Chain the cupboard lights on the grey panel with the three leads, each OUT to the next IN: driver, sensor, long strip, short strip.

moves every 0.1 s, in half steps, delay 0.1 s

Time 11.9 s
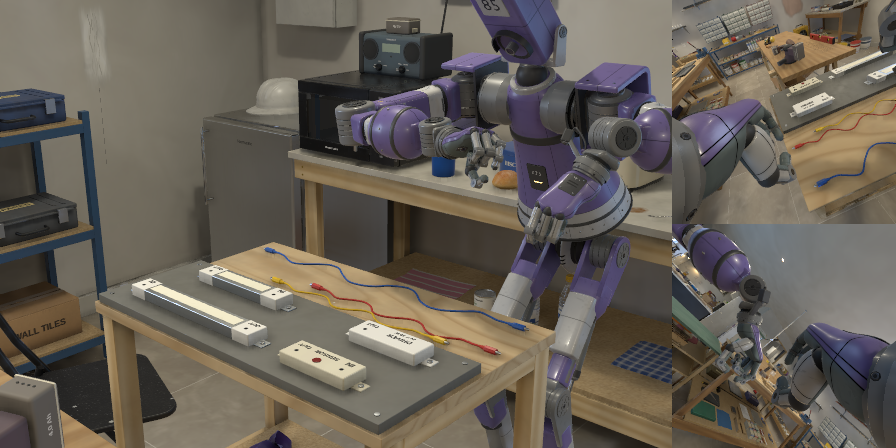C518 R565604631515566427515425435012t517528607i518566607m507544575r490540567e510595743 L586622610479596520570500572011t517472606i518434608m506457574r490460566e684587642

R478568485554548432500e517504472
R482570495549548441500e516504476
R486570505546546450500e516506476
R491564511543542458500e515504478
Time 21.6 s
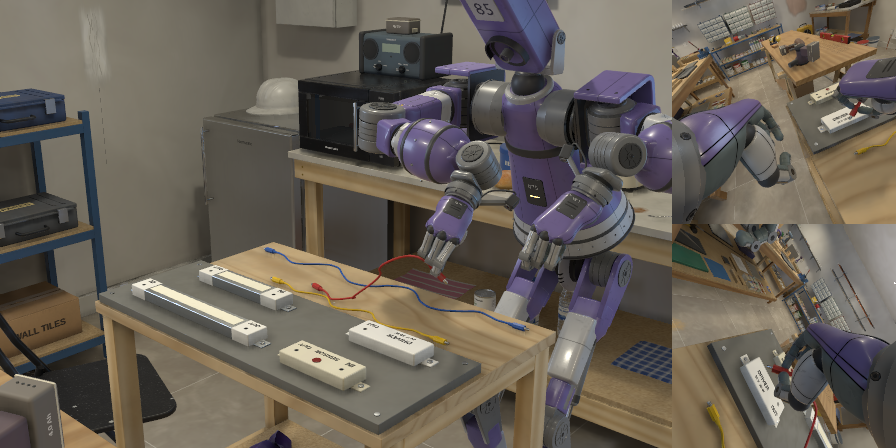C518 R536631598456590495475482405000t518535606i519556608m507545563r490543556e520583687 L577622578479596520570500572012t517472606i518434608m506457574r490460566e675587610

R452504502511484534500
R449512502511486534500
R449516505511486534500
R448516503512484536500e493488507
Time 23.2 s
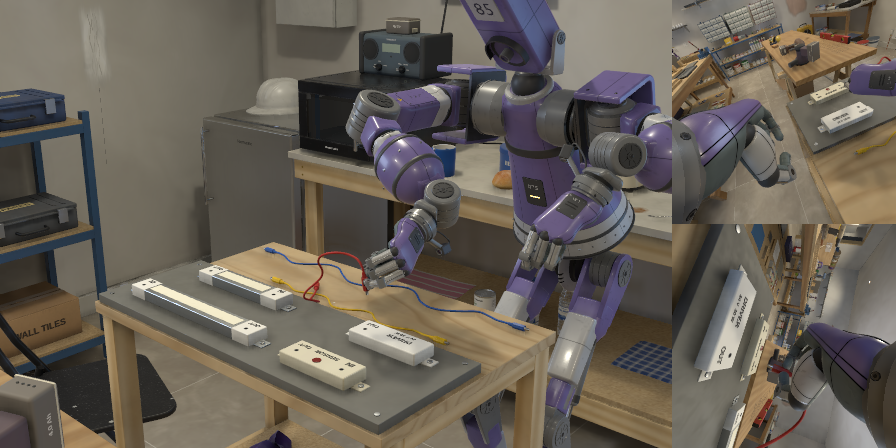C518 R507636600412547490511500401000t518535606i519556608m507545563r490543556e516581690 L577622578479596520570500572012t517472606i518434608m506457574r490460566e675587610

hold
hold
hold
hold
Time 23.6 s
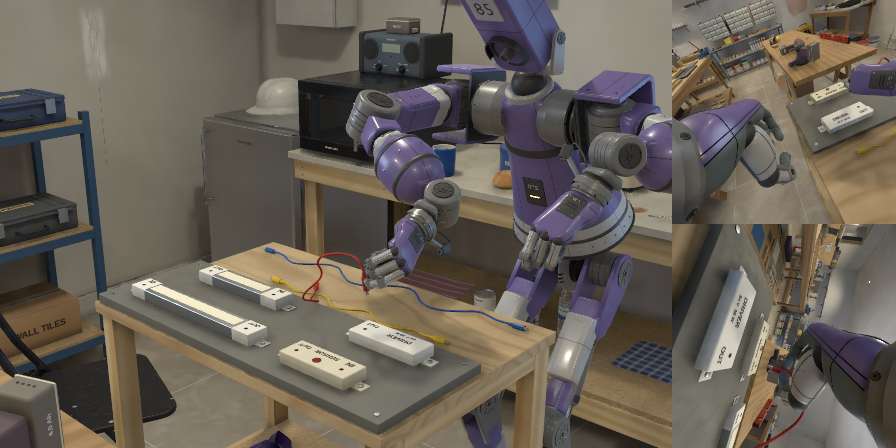C518 R507636600412547490511500401000t518535606i519556608m507545563r490543556e516581690 L577622578479596520570500572012t517472606i518434608m506457574r490460566e675587610

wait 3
Rt501510496
R500504500
R500522500500500503500
R500542500501500507500
R500560500500500511500e511554492
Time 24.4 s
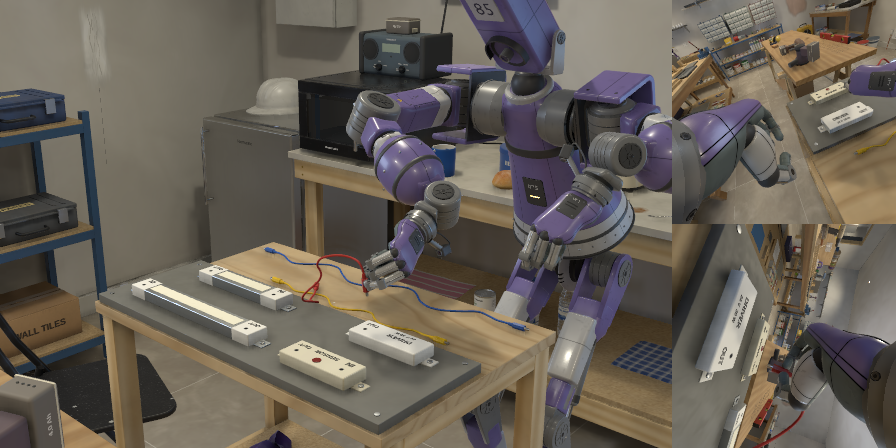C518 R507640600411545490511501401000t518535606i519555608m507545563r490543556e517584690 L577622578479596520570500572012t517472606i518434608m506457574r490460566e675587610

R500564500498500513500e513562493
R501552501498500510500e511554495
R501530501498500507500e507536499
R500512500e503524503
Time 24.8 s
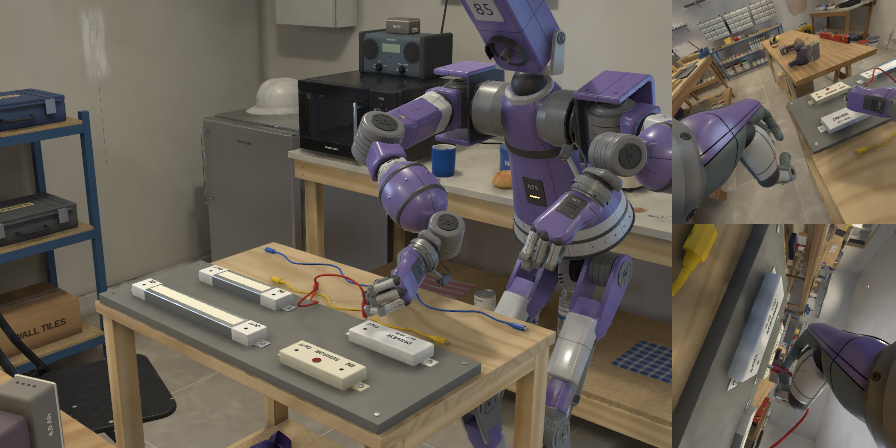C518 R507650600408539490511500401000t518535606i519555608m507545563r490543556e519595689 L577622578479596520570500572012t517472606i518434608m506457574r490460566e675587610

Re499516504
hold
R499502501501500501500
hold
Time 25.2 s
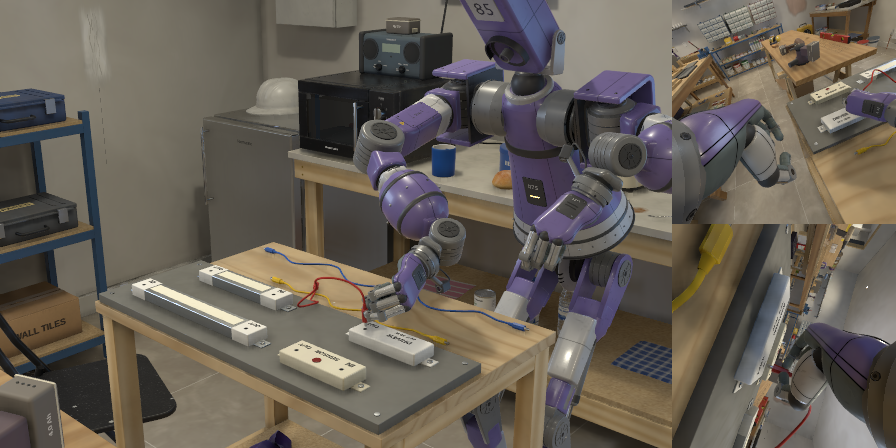C518 R507651600408538490511500401000t518535606i519555608m507545563r490543556e519597689 L577622578479596520570500572012t517472606i518434608m506457574r490460566e675587610

hold
hold
R501504501
R501510501
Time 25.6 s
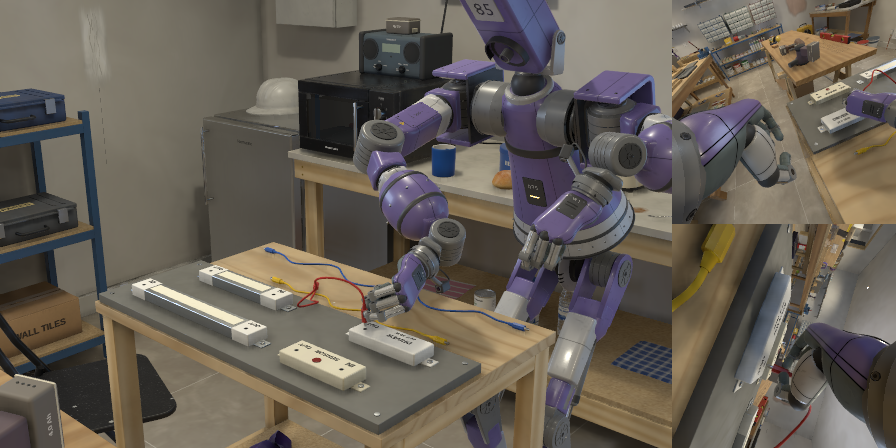C518 R507651600408537490511501401000t518535606i519555608m507545563r490543556e519597689 L577622578479596520570500572012t517472606i518434608m506457574r490460566e675587610

hold
R499506499
R497502497
R494502497
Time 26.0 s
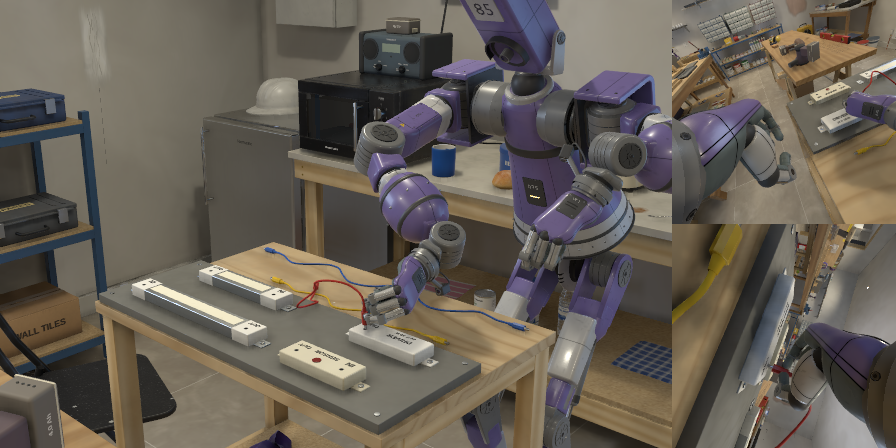C518 R506652600408537490511501401000t518535606i519555608m507545563r490543556e519598689 L577622578479596520570500572012t517472606i518434608m506457574r490460566e675587610

R496504499
R500506500
hold
R503506503
